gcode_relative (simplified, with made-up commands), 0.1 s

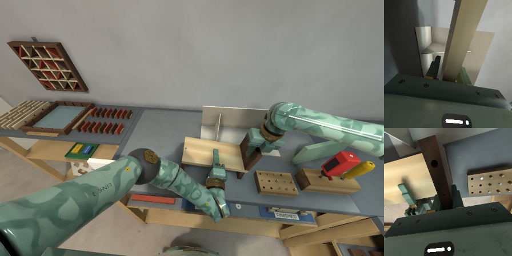R 458 -207 160, 2 15 -99, 1 -99 -15, 18. L 475 -64 110, 100 0 0, 0 -16 99, 36. Base. Head 5 46. Camera 126 7 626, 70 6 -71, 8 -100 0

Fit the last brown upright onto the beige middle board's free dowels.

T1 G91 G1 X0.2 Y-0.5 Z3.7 A0.0 B0.0 C0.0 S0.0
